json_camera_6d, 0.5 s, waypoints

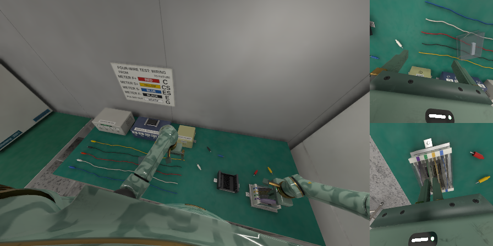R 466 396 668, 1 65 76, 21 -74 64, 8. L -73 189 701, 0 65 76, -97 -17 15, 110. Base. Camera 869, 0 -65 -76
{"right": {"position": [0.466, 0.396, 0.668], "rotation": [-0.978, -0.152, 0.142, 0.208, -0.743, 0.636], "gripper": 0.008}, "left": {"position": [-0.073, 0.189, 0.701], "rotation": [-0.223, 0.737, -0.638, -0.975, -0.168, 0.146], "gripper": 0.110}, "base": [0.000, 0.000, 0.000]}

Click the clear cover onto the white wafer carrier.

{"right": {"position": [0.463, 0.372, 0.639], "rotation": [-0.978, -0.152, 0.142, 0.208, -0.743, 0.636], "gripper": 0.009}, "left": {"position": [-0.115, 0.194, 0.716], "rotation": [-0.120, 0.750, -0.651, -0.993, -0.091, 0.078], "gripper": 0.070}, "base": [0.000, 0.000, 0.000]}
